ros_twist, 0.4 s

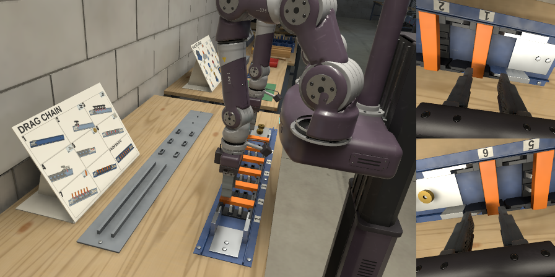R 261 -380 103, 1 -1 -100, -3 100 -1, 42. L 259 99 102, 1 0 -100, 0 100 0, 42. Base. Camera 147 923 656, 19 -88 -44, -97 -25 7

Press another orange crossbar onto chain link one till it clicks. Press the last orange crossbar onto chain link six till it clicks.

right_twist: {linear: {x: 0.084, y: -0.041, z: 0.072}, angular: {x: 0.00, y: 0.01, z: 0.08}}
right_gripper: {position: 0.042}
left_twist: {linear: {x: 0.083, y: 0.038, z: 0.074}, angular: {x: 0.00, y: 0.00, z: 0.00}}
left_gripper: {position: 0.042}
cmd_vel: {linear: {x: 0.000, y: 0.000}, angular: {z: 0.000}}
